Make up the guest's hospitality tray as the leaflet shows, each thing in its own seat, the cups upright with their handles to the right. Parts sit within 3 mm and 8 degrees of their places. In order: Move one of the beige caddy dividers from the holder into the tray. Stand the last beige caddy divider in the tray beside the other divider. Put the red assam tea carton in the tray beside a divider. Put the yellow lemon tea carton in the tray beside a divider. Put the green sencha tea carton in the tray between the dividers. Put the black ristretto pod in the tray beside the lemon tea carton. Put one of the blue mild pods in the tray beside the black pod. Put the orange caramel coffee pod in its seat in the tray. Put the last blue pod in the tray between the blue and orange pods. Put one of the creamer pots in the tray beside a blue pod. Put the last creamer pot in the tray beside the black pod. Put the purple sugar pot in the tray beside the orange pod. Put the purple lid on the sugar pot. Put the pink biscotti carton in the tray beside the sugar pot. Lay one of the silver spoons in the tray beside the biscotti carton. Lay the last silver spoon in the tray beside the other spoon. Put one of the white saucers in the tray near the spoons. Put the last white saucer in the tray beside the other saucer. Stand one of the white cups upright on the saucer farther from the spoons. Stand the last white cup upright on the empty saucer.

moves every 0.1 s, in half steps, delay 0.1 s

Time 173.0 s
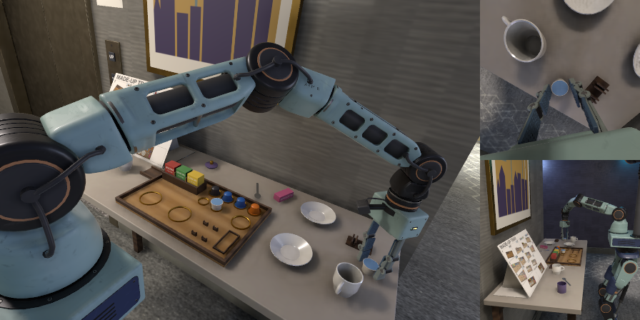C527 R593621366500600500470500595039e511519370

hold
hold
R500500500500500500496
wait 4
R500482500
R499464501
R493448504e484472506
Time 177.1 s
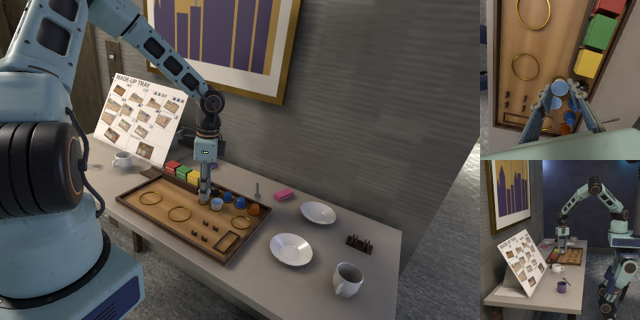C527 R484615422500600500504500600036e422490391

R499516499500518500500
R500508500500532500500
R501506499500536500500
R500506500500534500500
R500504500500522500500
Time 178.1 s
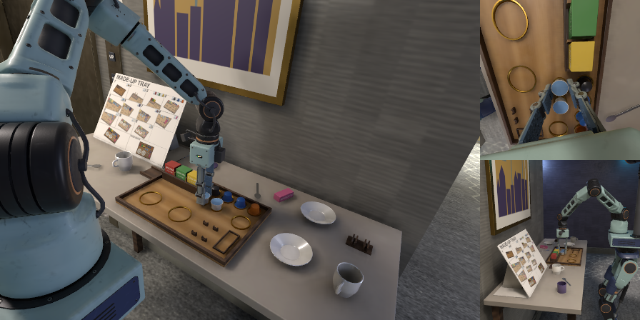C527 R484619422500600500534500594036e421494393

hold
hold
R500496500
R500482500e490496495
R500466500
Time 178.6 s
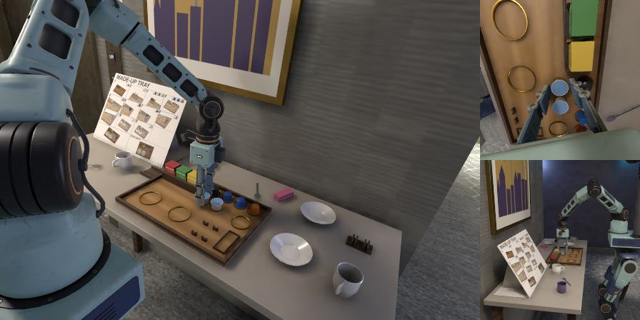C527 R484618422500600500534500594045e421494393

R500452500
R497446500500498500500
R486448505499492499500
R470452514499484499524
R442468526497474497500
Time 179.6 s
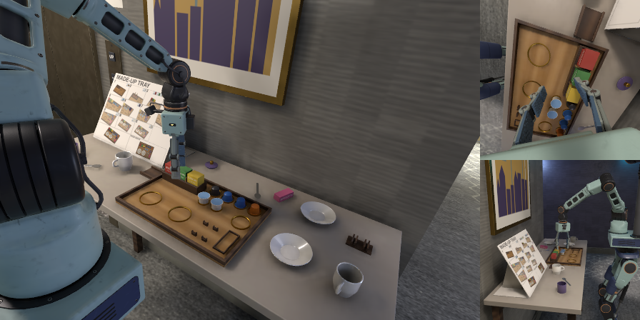C527 R460601432505600500498500600069e404485380

R409500540502464496500
R409502540502464496500
R409500540503464497500e467512484
R410500541501466499500e467514487
R412500540503466497500e471514489
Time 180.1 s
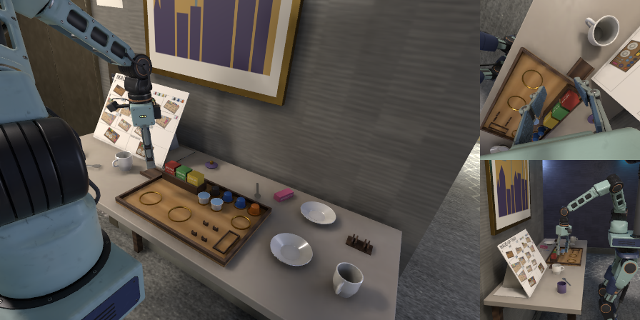C527 R435601444508600503464500593069e393488374

R409500540503464497500e474514489
R406500539503464497500e476518492
R410500538503464497500e478518496
R407500541503464497500e479520498
R410500541503466497500e483522502
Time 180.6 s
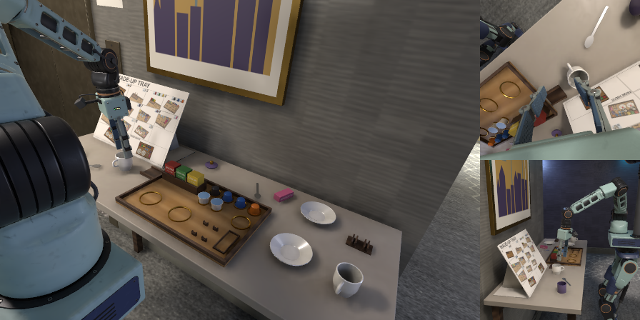C527 R409601455510599508435501576069e386493372

R409500540504464499500e484524504
R407500541504464499500e486526505
R409500540504464499500e487530509
R410500541504464499500e490532512
R409500540506464500500e491534517
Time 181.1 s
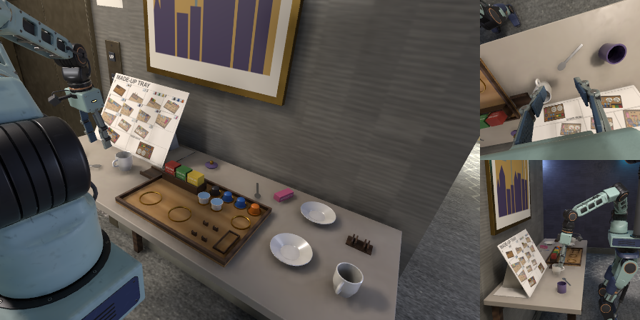C527 R385601466509599514413501550069e381500374

R407500541506464500500e493538520
R409500540506464500500e497540524
R412502540504466502500e501548528
R423510535504470502500
R439520528504474502500
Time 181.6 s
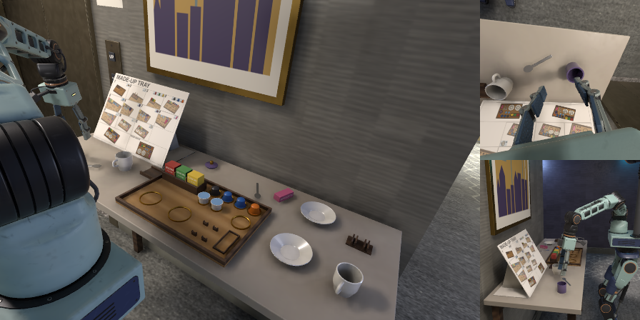C527 R360602477504598519402500518069e380513380

R458526519504480502500
R480524510503486500500
R491516505
hold
hold
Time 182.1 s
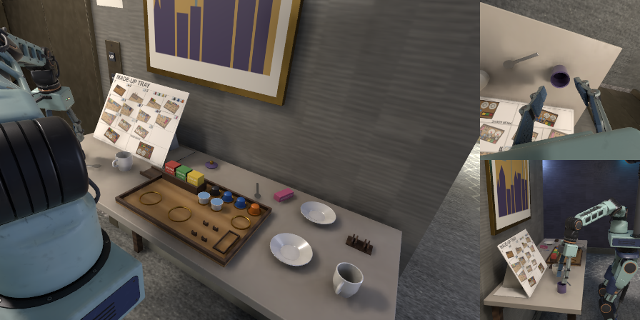C527 R352607481502598521400501504069e381522385

hold
R497514497501500501500
R494530497
R496540498
R499538501
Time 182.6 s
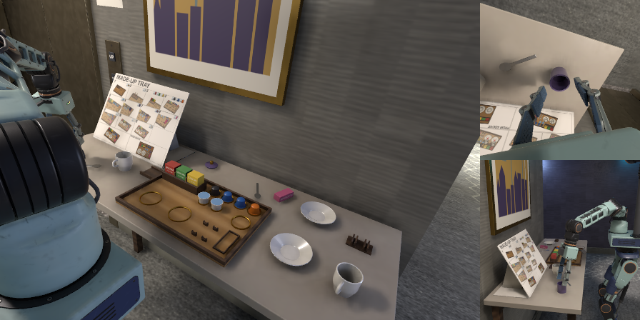C527 R351611481501598522400500504069e380523384

R501532499
R500522500
hold
R500504500
R501500499500500500476
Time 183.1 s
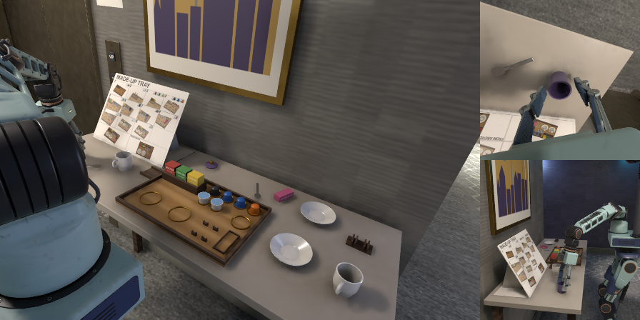C527 R351618481501598522400500505069e380527385

hold
hold
hold
R500500500
hold
R500500500500500500494
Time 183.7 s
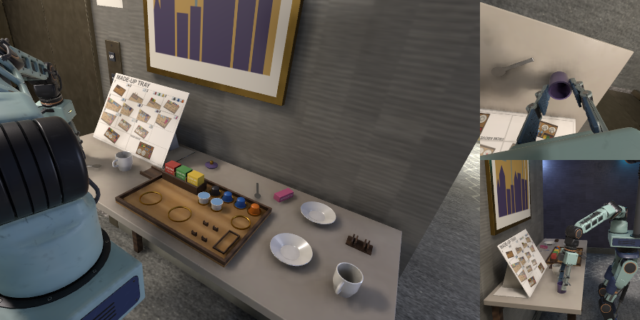C527 R351618480501598522400500505049e380527385

hold
hold
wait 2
R500482500
R503460500
R517444492
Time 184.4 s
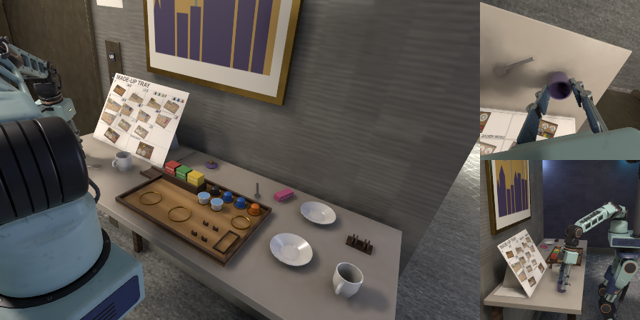C527 R351615481501598522400500505049e380526385

R535440482
R561446469e498416462
R583458460e503412456
R593472453e513416461
R596480451e520424466
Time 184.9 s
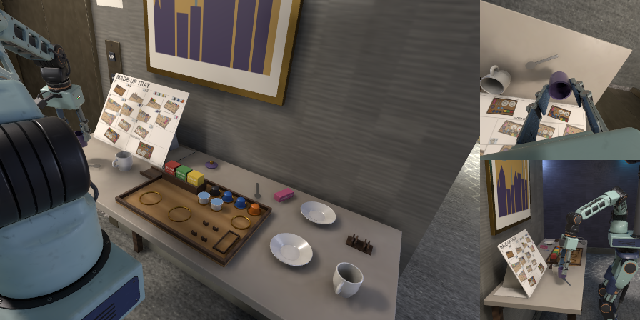C527 R366602473500597523400499504049e380506376

R599490451e527434473
R597494452e531442477
R600498452497502500500e535446482
R599500451
R597500452
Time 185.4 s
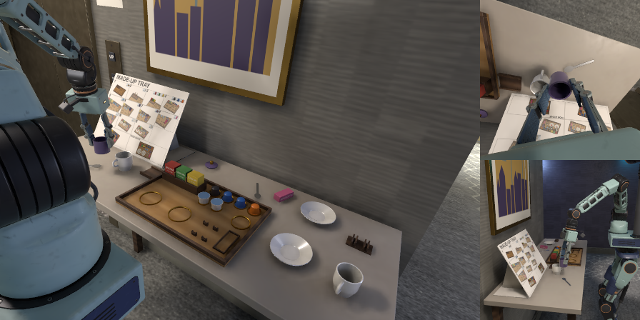C527 R393599459500597522400499505049e388487369

R597500452
R598500454
R598500454e546466491
R596500454
R597500452
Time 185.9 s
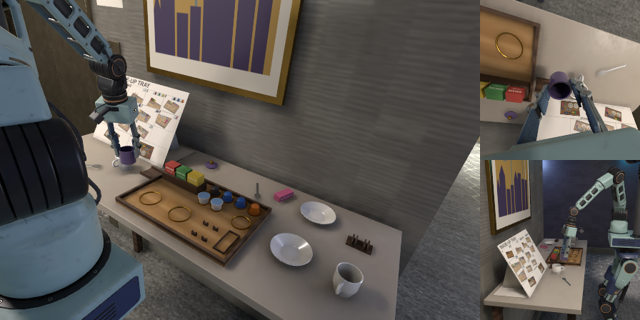C527 R420600446500598522400499505049e402474366

R596498454499502499500
R597500452
R597500452
R597500452e555480496
R597500452e554484494
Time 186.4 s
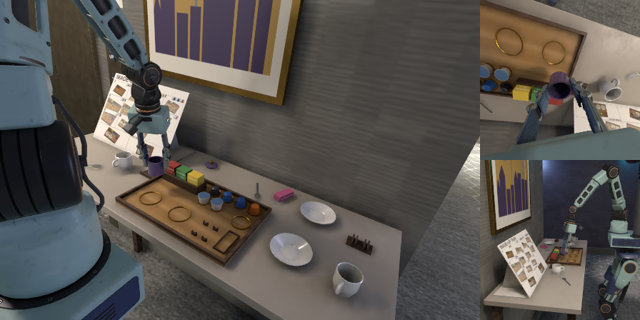C527 R447600432501598522400499506049e419466364

R596500454e555488496
R598498454e555490496
R598500454e554492497
R597500452e552496498
R597502452e551498500
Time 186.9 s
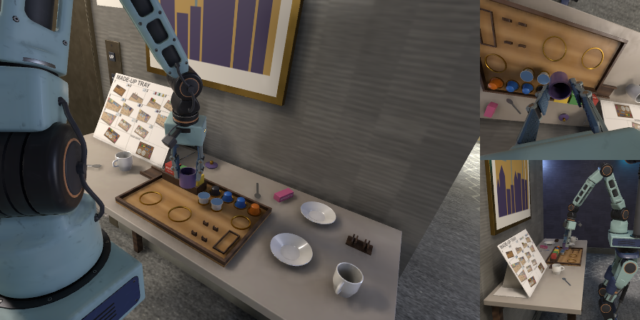C527 R474599419501598522400499506049e435463362

R596506454500502500500e552504504
R597510452e553508508
R598516454e557514513
R594524455e560518518
R581534461e560522521
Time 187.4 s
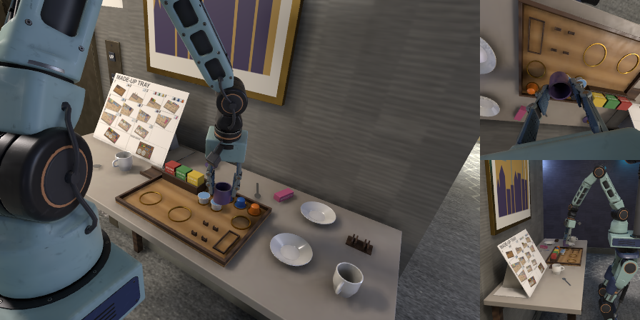C527 R501602406500598522400499507049e451464364

R564538469e556524520
R539536481e542522516
R519528491e526516511
R507518496e512510508
Re504502502
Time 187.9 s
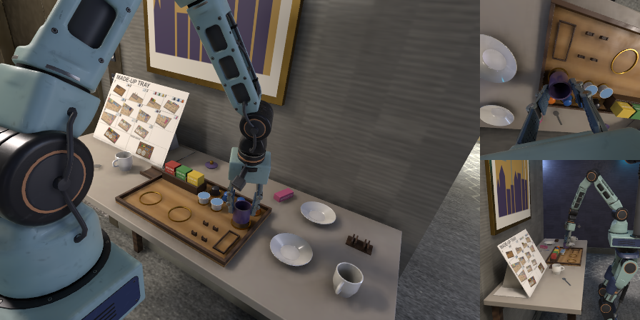C527 R513612399501598522400499507049e464470369

hold
hold
R500508500501502499500
R499514501501506499500
R499514501500518500500
R500508503500532500500
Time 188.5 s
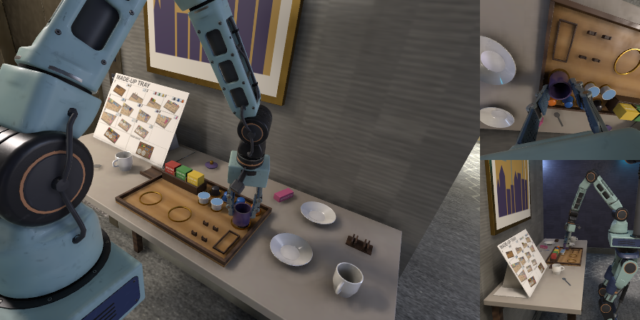C527 R513614400502597522400500509049e466471369

R499506501500536500500
R499504499500534500500
R500504500500520500500
R500500500500506500500
R500500500
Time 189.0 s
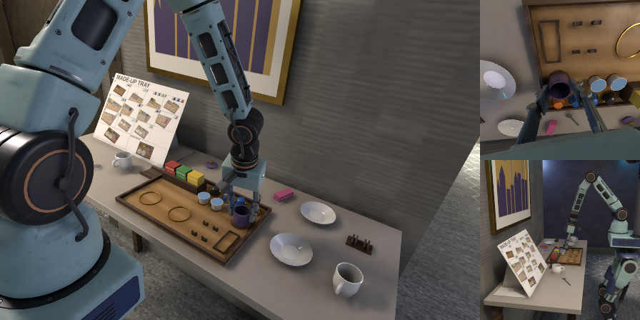C527 R513615400508597521407500536049e464472371

hold
R500500500500500500510
R500500500500500500508
hold
hold
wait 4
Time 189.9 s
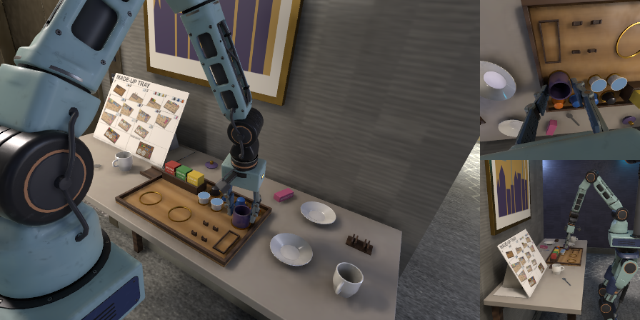C527 R513615400508597521407500536057e463472371

R500496500
R500482500e480494499
R499466501
R497454503
R497450508499500501477
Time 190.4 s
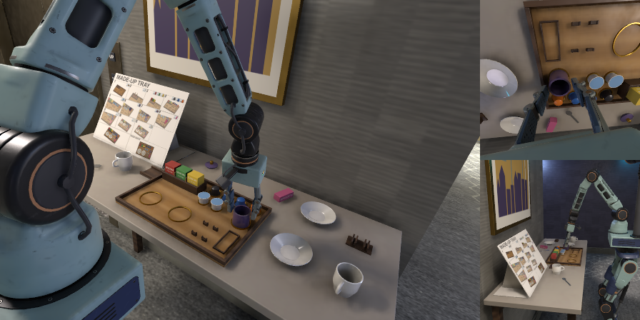C527 R513611400508597521407500536057e460470370

R488464538
R477482570497502500500
R469496588
R466498599497500500500
R466500599497500503500e457538550
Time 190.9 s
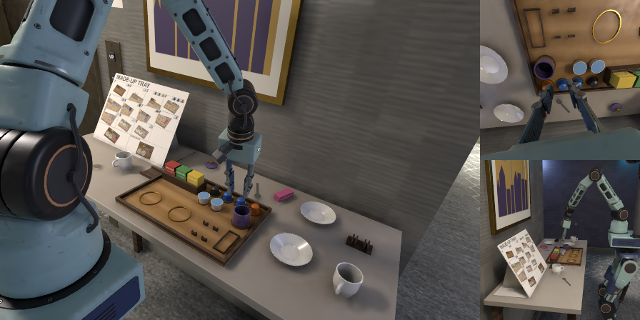C527 R508603413508598519407500537034e449470373

R467500600e457540550
R466500599499502501500e464540544
R466500599
R467502598497500500500
R467500600
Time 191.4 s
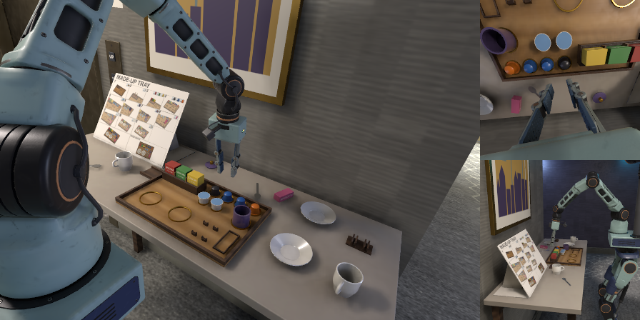C527 R499603441506598516407500537034e439481386

R467500598500500500500
R467500598499502501500
R466504599e491564541
R469512596
R472524579501500501500
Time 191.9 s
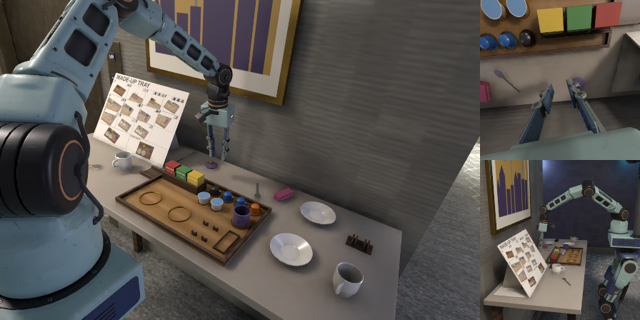C527 R490604468506599513408501538034e435497397

R480536561500500503500
R490538539
R495532518
R498518504
hold
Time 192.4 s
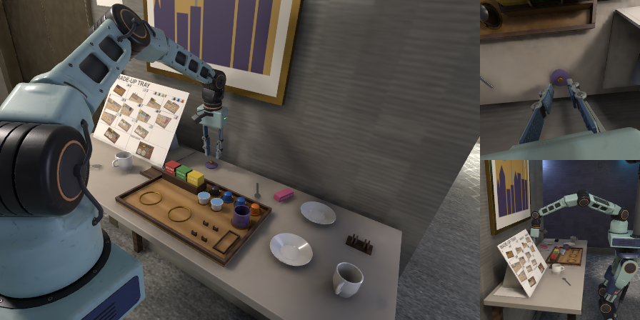C527 R485612482505599512408500538034e437512404

hold
R500498500
R500502500
R497512500499500499500
R496522498
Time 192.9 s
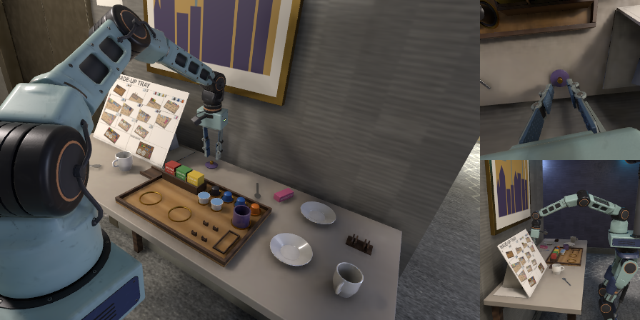C527 R485613482505599513408499538034e437511404

R497524500
R500524500
R501520499
R500516500
R500508500
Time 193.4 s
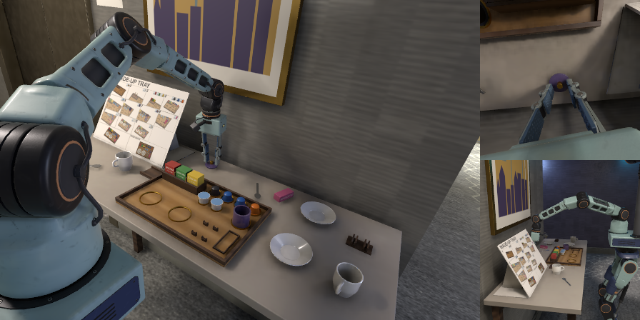C527 R485619482505599512408500538034e437515405

hold
hold
R500500500500500500476
hold
hold
hold
